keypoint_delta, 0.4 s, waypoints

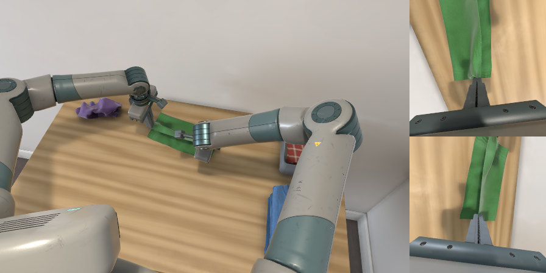R 41 918 611, 8 89 46, 31 -46 83, 2. L -185 922 715, 3 99 14, -33 14 -93, 2. Base. Camera 961, 2 81 58, 100 -2 0

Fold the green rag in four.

R493518479501497508503491514 L498511498497500487494504479 B500500500
